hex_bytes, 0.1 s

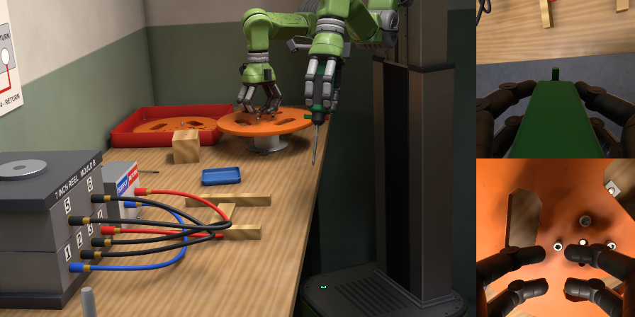R 24 511 2032, -3 100 -9, 82 8 56, 16, tips 18 -16 131, 18 16 131, -18 16 130, -18 -15 131. L 147 366 1509, -20 91 -38, 27 42 87, 35, tips 18 25 146, 18 -26 146, -18 -25 146, -18 24 146. Base. Camera 617, -2 30 95, 100 7 0

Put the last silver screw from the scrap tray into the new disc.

8977487EB85C7FD8B4E03800800800800800800800800800800800800800800800800800800D71800800800800800800800800800800800800800800800
